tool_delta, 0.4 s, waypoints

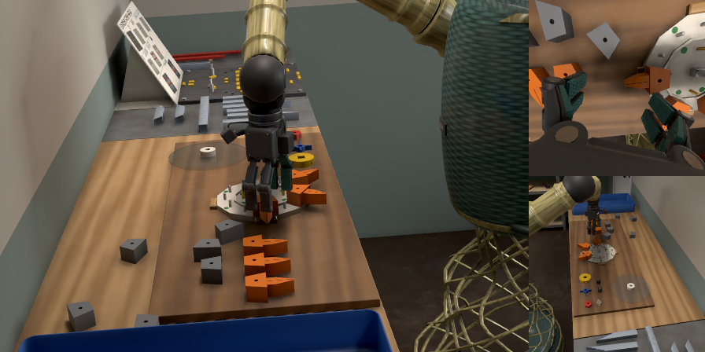R -27 610 1462, -1 100 0, 37 0 93, 97. Camera 704, -2 36 93, 100 6 0

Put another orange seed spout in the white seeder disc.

R469394520500500594500
